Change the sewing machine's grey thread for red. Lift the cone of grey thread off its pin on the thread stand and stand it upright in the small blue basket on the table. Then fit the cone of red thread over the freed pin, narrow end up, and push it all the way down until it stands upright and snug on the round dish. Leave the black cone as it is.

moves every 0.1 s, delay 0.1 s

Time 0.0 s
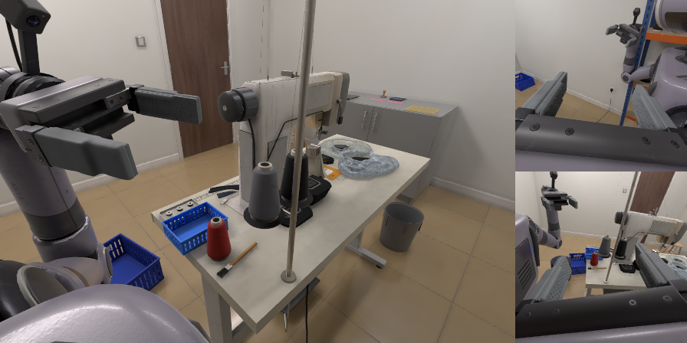C527 R556517262440507580573465558094e590585215 L477518305595507469468513406094e421586326

hold
L501501503499498502500
L502503509498496505500
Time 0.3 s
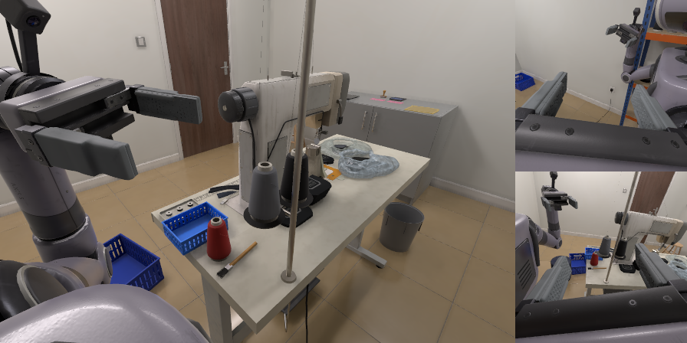C528 R556517262440507580573465558094e590585215 L477519305595508470469512406094e421586326

L503505515497493508500
L505507519497490510500
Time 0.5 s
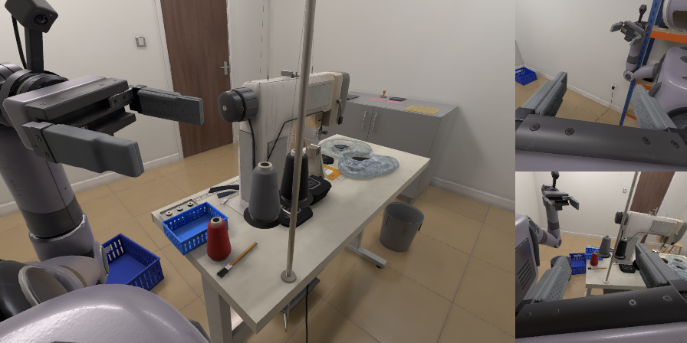C527 R556517262440507580573465558094e590585215 L478520308596513474473509404094e419584326

L506509522496489512500
L506510523495488514500
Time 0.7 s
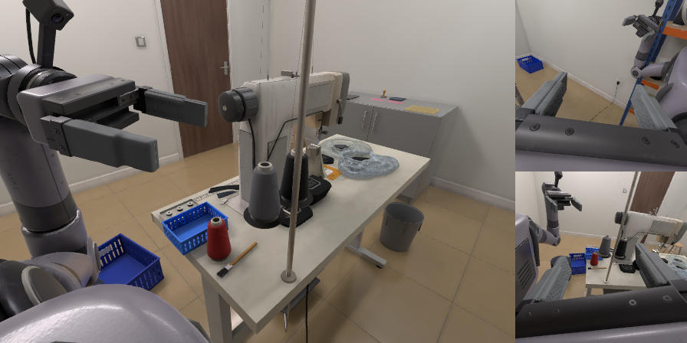C527 R556517262440507580573465558094e590585215 L479522313596521482481504402094e416581327

L506510522495487514500
L506510521496487514500
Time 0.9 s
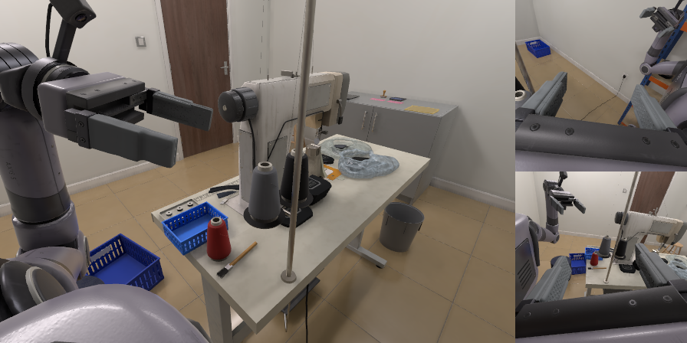C528 R556517262440507580573465558094e590585215 L481524318595531490490499401094e412577327

L505510521496487514500
L505510520495487514500
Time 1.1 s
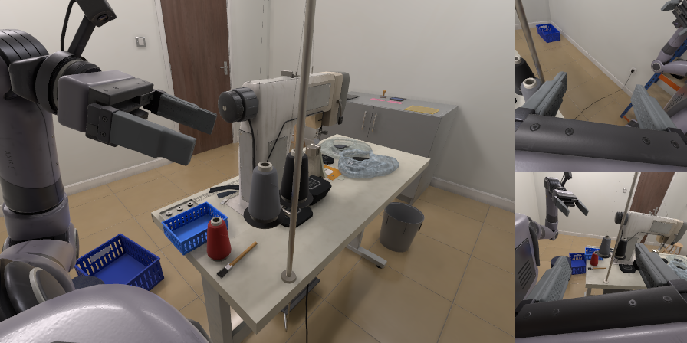C527 R556517262440507580573465558094e590585215 L482525321592538496497496400094e410575327

L506511519495488514500
L506511519496488514500
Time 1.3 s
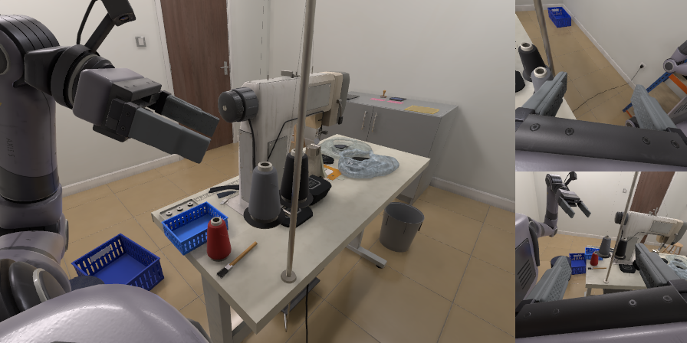C527 R556517262440507580573465558094e590585215 L483528327586550504510492401094e406566328

L506511519496487514500
L507511519495487514500
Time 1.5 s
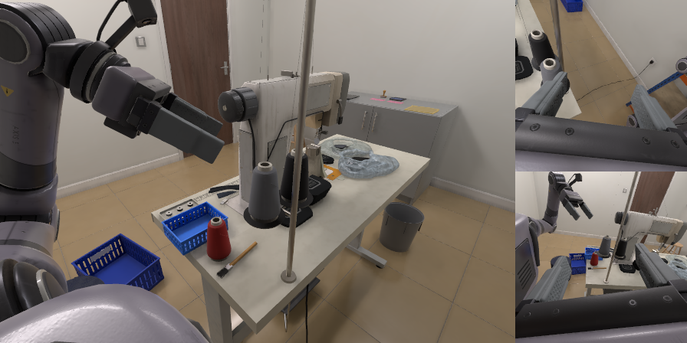C528 R556517262440507580573465558094e590585215 L485531331580559510520490402094e404560328

L507512518495487514500
L507512519496487513500
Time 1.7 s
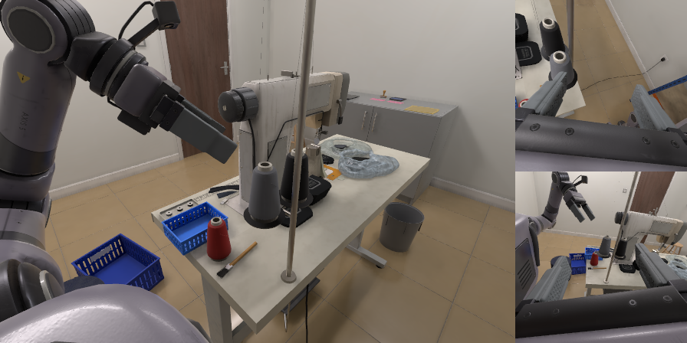C527 R556517262440507580573465558094e590585215 L486533335572568515530489405094e403553329

L507512519496487513500
L508512519496488514500
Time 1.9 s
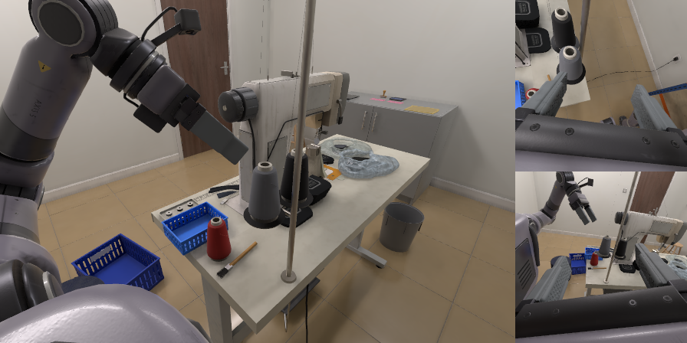C527 R556517262440507580573465558094e590585215 L488536339563575519540490409094e403546329

L509513520496488514500
L509513521496487513500
